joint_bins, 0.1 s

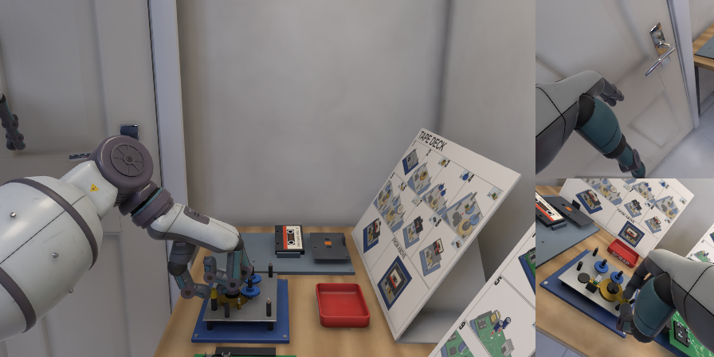R joints -14 20 26 128 -6 -88 56, 354 -573 855, 3 -6 -100, 36 -93 7, 1, tips 23 40 134, 28 68 134, 9 56 78. L joints 15 -13 -39 140 -33 -115 14, 412 -63 1055, 0 0 -100, -100 0 0, 119, tips 21 13 152, 30 -130 154, 6 -130 154. Torso joints 553. Camera -201 -844 1215, 92 30 -26, 31 -95 -1

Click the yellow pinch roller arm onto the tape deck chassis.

128 128 128 128 128 128 128 6 128 128 128 128 128 128 128 128 128 128 128 128 128 128 128 128 255 128 128 128 128 128 128 128 128 128 128
